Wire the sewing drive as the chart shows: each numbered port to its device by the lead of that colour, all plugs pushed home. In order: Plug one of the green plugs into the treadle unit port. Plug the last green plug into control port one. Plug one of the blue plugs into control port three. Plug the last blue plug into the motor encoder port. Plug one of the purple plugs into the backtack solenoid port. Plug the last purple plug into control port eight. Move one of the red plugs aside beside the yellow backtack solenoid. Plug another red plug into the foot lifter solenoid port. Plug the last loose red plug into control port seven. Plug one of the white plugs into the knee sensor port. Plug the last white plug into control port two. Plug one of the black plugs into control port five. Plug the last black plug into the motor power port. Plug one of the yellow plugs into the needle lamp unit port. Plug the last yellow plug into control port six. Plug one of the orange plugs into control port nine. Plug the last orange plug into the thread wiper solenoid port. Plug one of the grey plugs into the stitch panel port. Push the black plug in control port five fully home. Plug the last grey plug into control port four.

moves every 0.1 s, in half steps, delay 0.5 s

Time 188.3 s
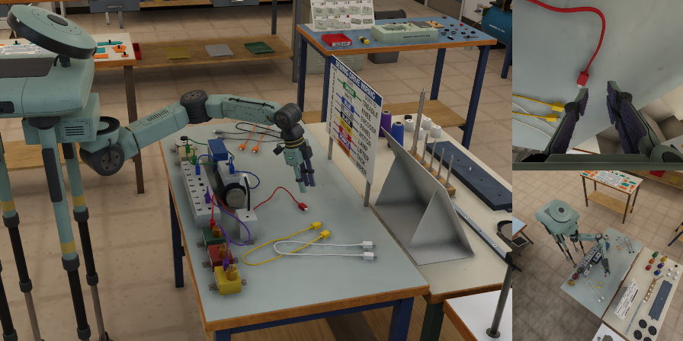C529 R543743669526596493556491582031e451697721

R492514497499522509500
R496520500501512506500
hold
R500504500
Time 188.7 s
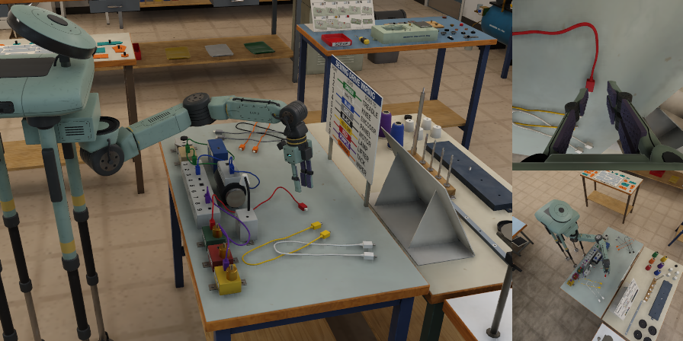C529 R540742668514599491575496567031e454698717

R500500500
hold
hold
hold
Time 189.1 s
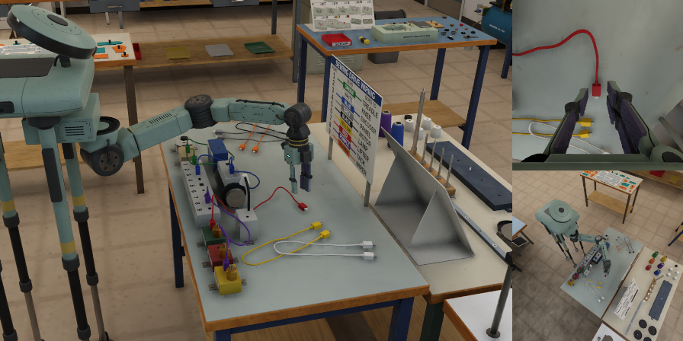C529 R539745668507599489585500553031e455699715

hold
hold
R498500499
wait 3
R504524490
R507546481
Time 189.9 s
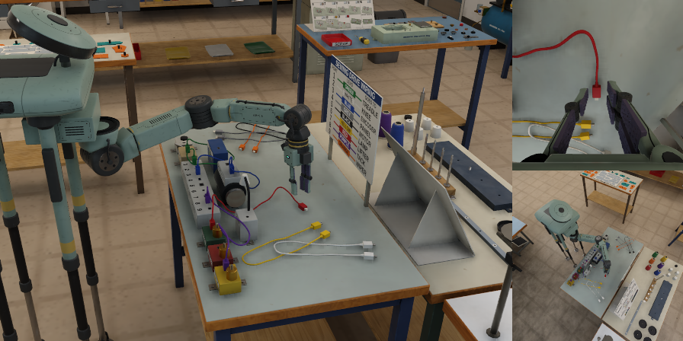C529 R539746668507599490585500553031e455699715

R508550484
R504540493500502500500
R500524500
R499514502500500500500
hold
